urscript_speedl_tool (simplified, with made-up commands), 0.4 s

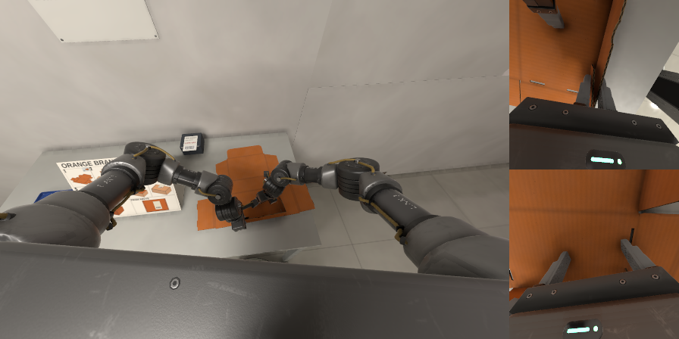R 59 797 362, -9 98 19, 90 0 44, 94. L -51 761 239, 19 98 11, 21 8 -98, 14. Base. Head 4 56. Camera 1614, 0 83 56, 100 0 0

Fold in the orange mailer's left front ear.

right: speedl(in_tool([0.000, 0.000, 0.000, 0.00, 0.00, 0.00]), a=5)
right: rq_move(38)
left: speedl(in_tool([0.000, 0.001, 0.000, 0.00, -0.01, 0.00]), a=5)
left: rq_move(240)
set_base([0.000, 0.000, 0.000])
set_head([0.00, 0.00])
